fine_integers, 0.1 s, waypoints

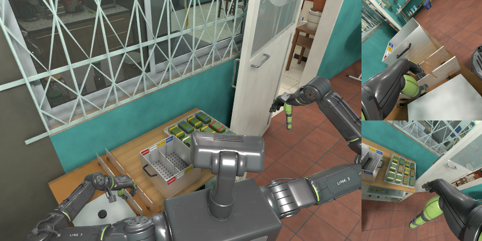R 344 -401 450, 0 0 -100, 100 0 0, 96, tips 15 -12 123, 21 106 124, 4 106 125, -13 107 122, -28 104 102. L 433 245 72, 4 -8 -100, -39 92 -9, 18, tips 15 -30 124, 24 -63 125, 6 -63 125, -10 -40 66, -21 -40 59. Base. Camera -328 207 1089, 75 -21 -62, -28 -96 -1
34401,-40082,45022,-22212,-22196,8,9600,1492,-1202,12307,2112,10563,12425,394,10632,12533,-1255,10667,12163,-2816,10435,10224,43326,24460,7155,-6172,30483,-1284,1774,1475,-3037,12422,2369,-6304,12541,646,-6317,12507,-988,-4040,6615,-2110,-3958,5908,0,0,0

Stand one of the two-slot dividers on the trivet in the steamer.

34487,-40167,44968,-22214,-22199,8,9600,1492,-1200,12307,2113,10562,12425,393,10631,12533,-1256,10666,12164,-2816,10434,10224,43331,24461,7194,-6282,30484,-1279,1131,1476,-3537,12422,2369,-5804,12541,647,-5817,12507,-992,-4045,6632,-2080,-3960,5907,7,7,-4
